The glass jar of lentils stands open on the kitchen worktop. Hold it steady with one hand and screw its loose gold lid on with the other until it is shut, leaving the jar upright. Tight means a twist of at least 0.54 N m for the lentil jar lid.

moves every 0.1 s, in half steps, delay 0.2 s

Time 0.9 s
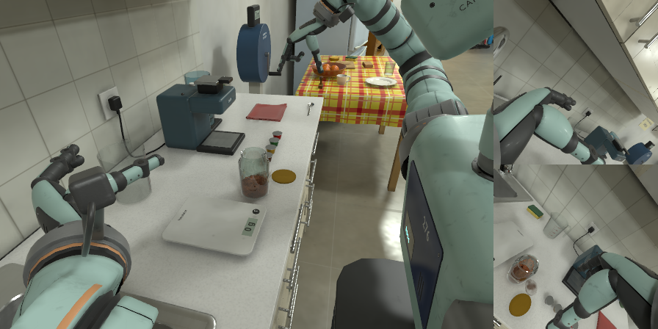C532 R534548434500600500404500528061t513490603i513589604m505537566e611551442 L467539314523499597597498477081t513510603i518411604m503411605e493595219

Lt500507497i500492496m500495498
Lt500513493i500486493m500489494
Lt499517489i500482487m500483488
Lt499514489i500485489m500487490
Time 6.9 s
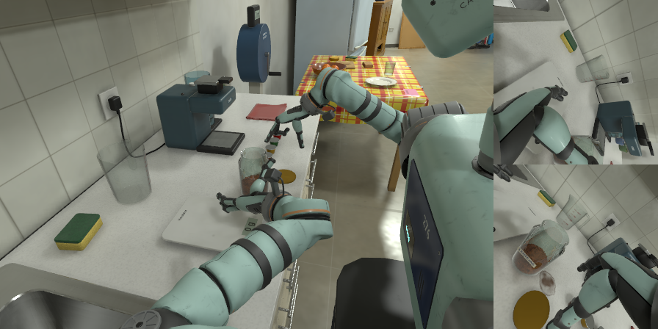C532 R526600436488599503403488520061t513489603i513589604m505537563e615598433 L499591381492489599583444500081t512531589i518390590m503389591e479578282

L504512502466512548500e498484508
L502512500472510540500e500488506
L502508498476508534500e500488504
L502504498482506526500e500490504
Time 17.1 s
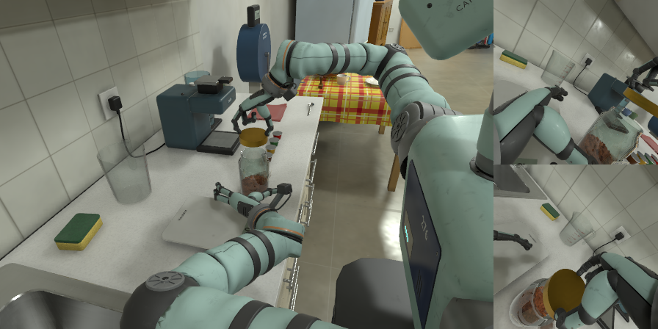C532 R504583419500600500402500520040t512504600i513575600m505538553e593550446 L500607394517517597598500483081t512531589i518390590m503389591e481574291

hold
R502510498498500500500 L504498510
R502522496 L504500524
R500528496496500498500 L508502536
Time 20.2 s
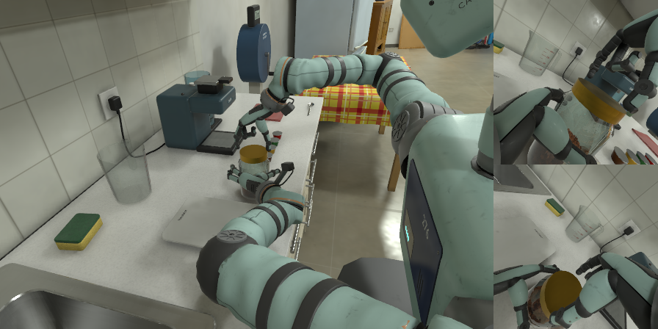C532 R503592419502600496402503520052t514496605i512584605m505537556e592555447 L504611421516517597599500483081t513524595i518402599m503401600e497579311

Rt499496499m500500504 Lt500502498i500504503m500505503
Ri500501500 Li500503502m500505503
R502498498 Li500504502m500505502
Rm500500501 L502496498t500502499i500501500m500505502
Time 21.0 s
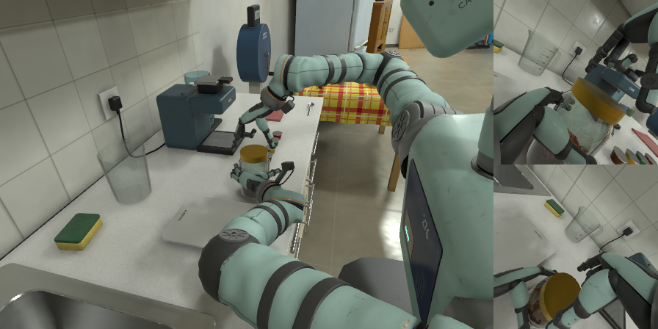C532 R504591419502600496402503520061t513489603i514589604m505536569e593555447 L504611421516517597599500483081t513527594i518409603m503412605e497579311

Rm500541514 Lm500505500
Rm500523502 Lm500505500
Rm500511500 Lm500505500
Lt500499501i500501500m500501500
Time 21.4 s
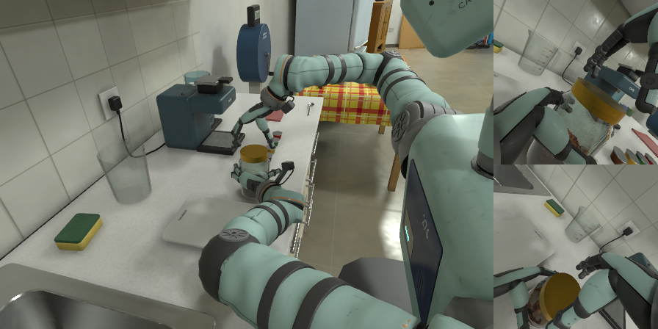C532 R504591419502600496402503520081t513489603i517589604m504583606e593555447 L504611421516517597599500483081t513528593i518408603m504417605e497579311

R502496498500492500500 Lt500491505i500508502m500503500
R502496498500470502500 Lt501479510i500517504m500509500
R502496496502446504500e506552504 Lt501473511i499521503m500512499
R502498498502428504500 L500500498t501481508i499515502m500513499
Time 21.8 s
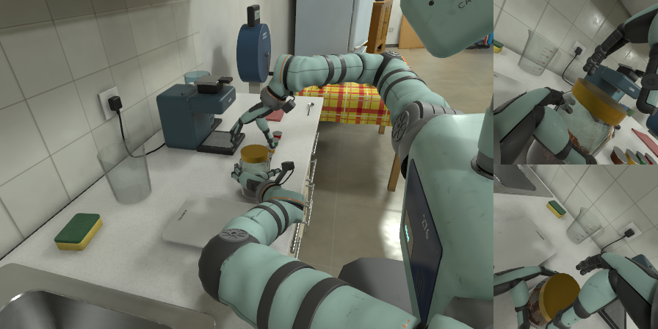C532 R504591419502600497401503515081t513489603i517589604m504590605e593555447 L504611421516517597599500483081t513524595i518413604m504419605e497579311

R500500500502418502500e478568502 Lt501479507i499518504m500517498
R500500498502414502500 L502502498m500518498
R500498496502414504500 L502504498t499480505i499519503
R502498496502414504500e450530498 L502504498t499479505i499523502m500514498
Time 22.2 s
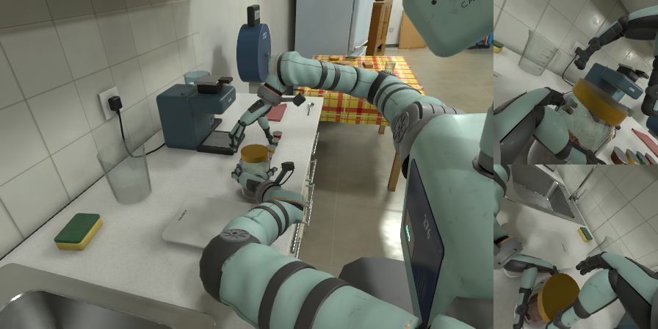C532 R504592419501600498408501461081t513489603i517589604m504590605e592567447 L504611421516517597599500484081t514516600i518417606m504422606e497579311

R502498498502418502500 Lt498479505i499525502
R500498500500432500500 Lt498479504m500516498
R500498498500450500500 Lt497479504i498524502
R500498498502474500500
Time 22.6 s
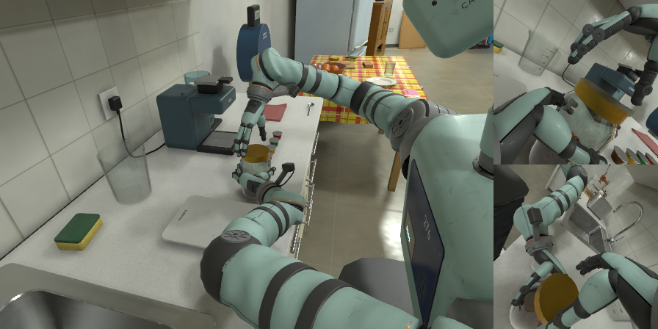C532 R504592418500600500449500414081t513489603i517589604m504590605e582574447 L504612421516517597599501483080t515512602i519418606m505422606e497579311

L502502498t497478503i498525502m499518497
R502496498500500500500
hold
R504502500 Lt498480503i497526502m499518498
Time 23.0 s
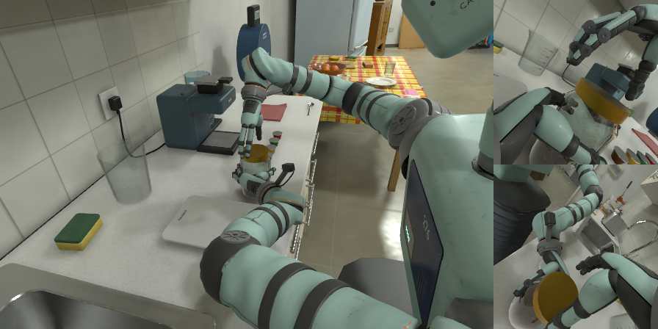C532 R503592418500600500464500407081t513489603i517589604m504590605e576574447 L504612421516517597599501484080t514512602i520417606m505422606e497580311

R510514504
R512522508
R508518506
R504508500 Lt497481503i498528502
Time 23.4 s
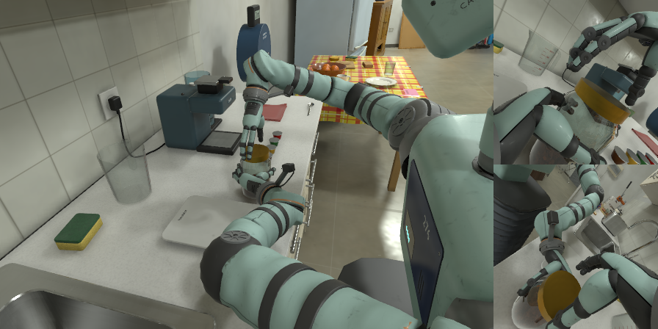C532 R505594419500600500464500407081t513489603i517589604m504590605e578575447 L504612421516517597599501484080t514512602i519417606m505422606e498580311

R502502498
hold
hold
hold
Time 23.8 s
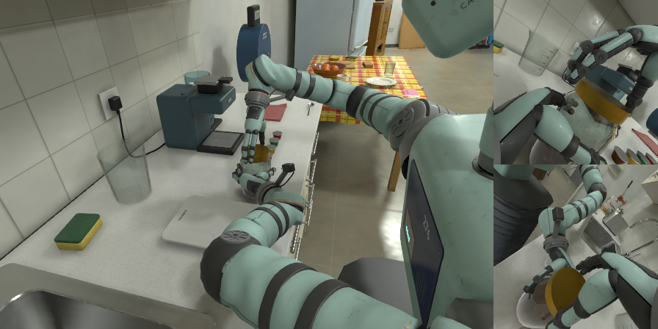C532 R505597420500600500464500407081t513489603i517589604m504590605e579576447 L504612421516517597599501484080t514512602i520417606m505422606e497580311

hold
hold
R500498500
hold
Lt498481503i497529501
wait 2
R500496498500502500500t500504501i501491502m500496500e496508498
Rt500505502i501490502m500495500
Rt500506501m500495500
R502498498500502500500t500507500i500495500m500495500
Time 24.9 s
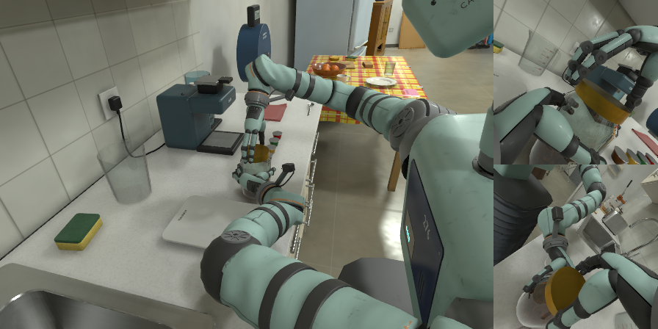C532 R505597420500600500463500407081t513491604i518584605m504588605e579577447 L504612421516517597599501484079t514512602i519419606m505422606e498580311

Rt500504500i500501500m500495500
Rt500501500m500495500
R500496500500502500500t500496499m500495500 Lt499481503i497526501m499518498
R500496500500506500500t500499500i500499500m499500500
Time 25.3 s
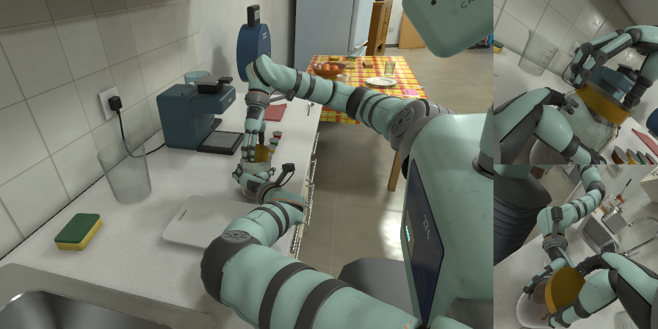C532 R505597420500600500462500407072t513497605i518581605m504581605e579577447 L504612421516517597599501484078t514512602i519419606m505422606e498580311

R502498498500524500500t500516501i499490501m500495500
R502498498500548500500t501533500i499479501m500490500
R502498500502574500500t502543495i499473499m500485499e554492502
R502496500502592500500t502540495i499473499e558486500
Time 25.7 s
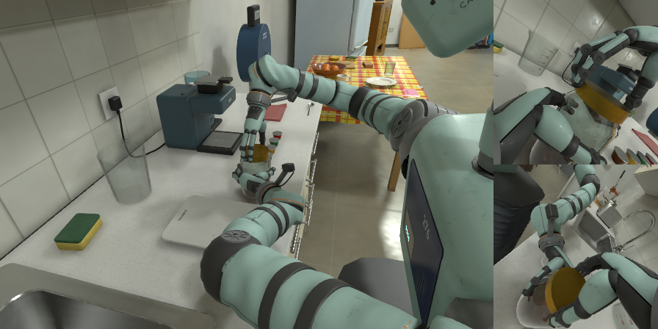C532 R505597420500600500450500413068t513499605i518580606m503580605e581577447 L504612421516517597599501483078t514512602i519419606m505422607e498579311

R502496498500600500500t502539494i498472498m500485498
R500498500500602500500e546452502
R500496498500602500500t503538494
R500496498500600500500e498418500
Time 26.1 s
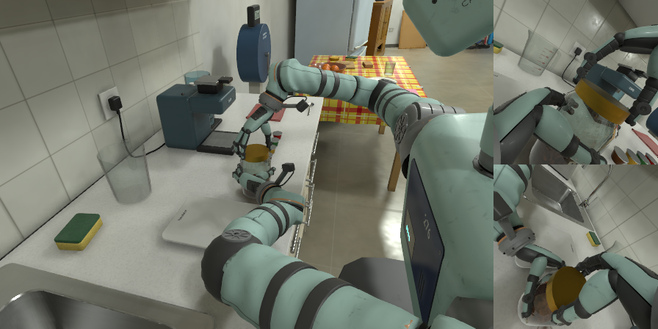C532 R505597420501600500406501465065t513502605i519580606m503580605e593573447 L504612421516517597599501483078t515512602i519419606m505422607e498579311

R502496500500600500500e472426498
R504496500502602500500 L500502498
R504498502502604500500
R502496502502602498500
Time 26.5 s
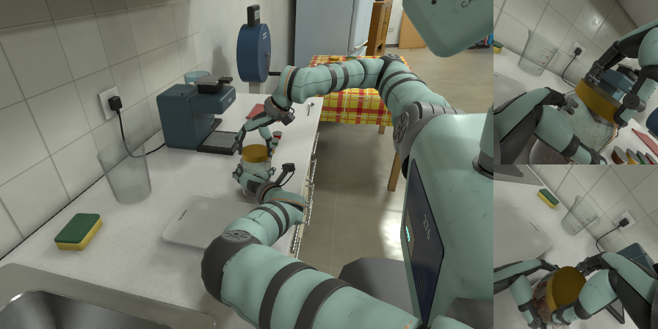C532 R505597420501600499408501539065t514502605i519580606m503580605e594557447 L504612421516517597599501483078t514512602i519419606m505422607e498579312

R502496500502592498500
R500494500502576498500
R502494500504552498500
R502494498504532498500e468456490 Le500502502
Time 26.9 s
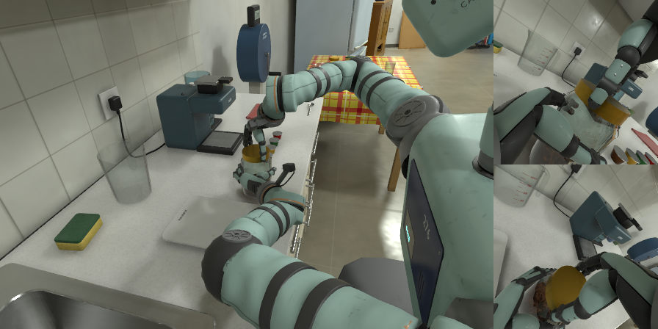C532 R505597420500600499456501590065t513502605i519580606m503579605e575557447 L504612421516517597599501483078t514512602i519419606m505423607e498579312

R504494498502526498500e480428486
R504494498500524498500e482408478
R504496496500524498500t509538495m500484499e480394468
R504496498500528498500e476384454
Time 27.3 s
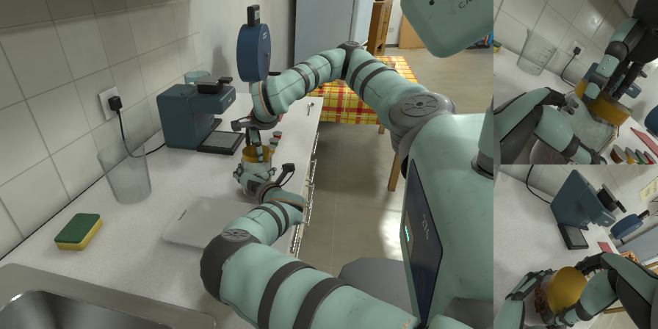C532 R505597420500600500478500598065t508502605i521579606m504580605e567548445 L504612421517517597598501482078t514512602i519420606m505423607e498579312

R504496500500528498500t513538495i495471498e472382440
R504494502500530498500t515537495e470394434
R506494504500528498500e472416438
R506494502500520500500t516538494m498483498e482448456
